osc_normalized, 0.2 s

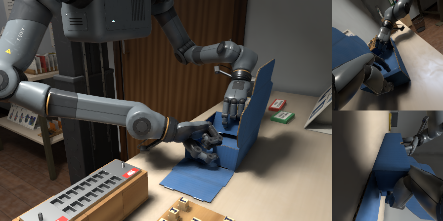R 506 -125 25, 82 1 -57, 14 97 22, 0, tips 12 36 107, 24 48 108, 6 45 63, -14 43 56. L 462 73 46, 2 -8 -100, -21 97 -8, 15, tips 16 -26 123, 26 -74 124, 6 -43 67, -13 -40 64. Base. Camera 718 -705 376, -51 79 -34, 84 54 -1

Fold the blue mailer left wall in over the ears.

[0.000, 0.000, 0.000, 0.000, 0.000, 0.000, 1.00, 0.000, 0.000, 0.000, 0.000, 0.000, 0.000, 0.000, 0.000, 0.000, 0.000, 0.000, 0.000, -0.001, 0.001, -0.003, 0.177, 0.036, -0.025, 1.00, 0.000, 0.000, 0.000, -0.001, 0.006, -0.002, 0.000, 0.000, 0.000, 0.000, 0.000, 0.000, 0.000, 0.000, 0.000]
